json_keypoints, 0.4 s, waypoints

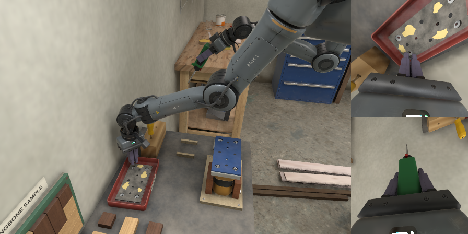R 532 -14 1191, 68 32 -66, -43 90 0, 46. L 489 424 878, 1 0 -100, 13 99 0, 7. Base. Camera -162 805 1564, 61 -57 -55, -69 -73 0
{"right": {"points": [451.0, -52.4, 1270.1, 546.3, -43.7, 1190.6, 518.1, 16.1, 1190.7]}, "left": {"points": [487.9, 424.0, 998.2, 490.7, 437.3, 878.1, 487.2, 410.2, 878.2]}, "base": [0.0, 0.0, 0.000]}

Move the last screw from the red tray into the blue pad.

{"right": {"points": [450.9, -52.9, 1270.5, 544.3, -39.8, 1191.2, 520.2, 11.1, 1191.2]}, "left": {"points": [366.9, 345.3, 1045.9, 368.3, 355.3, 925.9, 365.7, 335.5, 925.9]}}
